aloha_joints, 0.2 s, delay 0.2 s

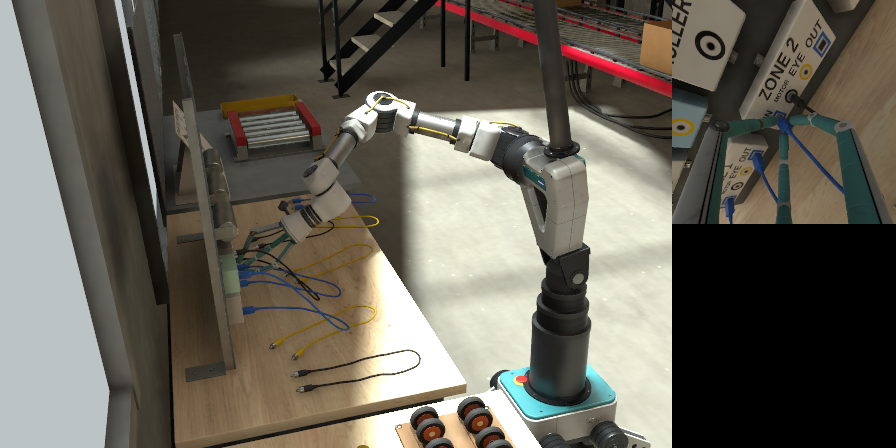R joints 121 31 -117 88 -134 50 82, 868 -131 91, 86 -3 -51, -52 0 -86, 23, tips 0 -17 199, 16 8 199, -16 9 199. Torso joints 210. Base. Camera 962 1562 986, -18 -88 -43, -97 23 -7
[2.106, 0.540, -2.038, 1.530, -2.333, 0.880, 1.438, 0.13, 0.000, -0.017, 0.199, 0.016, 0.008, 0.199, -0.016, 0.009, 0.199, 0.210, 0.000, 0.000, 0.000]

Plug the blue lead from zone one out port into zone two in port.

[2.041, 0.595, -2.036, 1.738, -2.746, 1.000, 1.751, 0.13, 0.000, -0.017, 0.198, 0.016, 0.010, 0.200, -0.016, 0.010, 0.199, 0.210, 0.000, 0.000, 0.000]
